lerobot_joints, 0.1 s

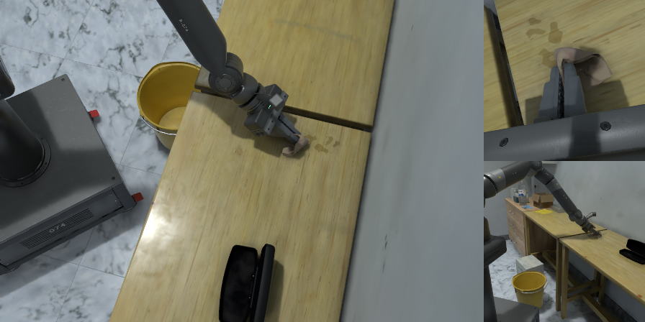R joints 16 65 -30 89 2 -15 -146, 647 -515 707, 44 -64 -63, -82 -57 0, 3. Camera 271 -885 1700, 22 34 -91, 86 -50 2
{"j1.pos": 16.2, "j2.pos": 65.4, "j3.pos": -30.0, "j4.pos": 88.9, "j5.pos": 1.8, "j6.pos": -15.2, "j7.pos": -145.6, "grip.pos": 3}

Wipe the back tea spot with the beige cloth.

{"j1.pos": 14.2, "j2.pos": 66.5, "j3.pos": -31.2, "j4.pos": 87.1, "j5.pos": 3.3, "j6.pos": -13.4, "j7.pos": -144.9, "grip.pos": 0}
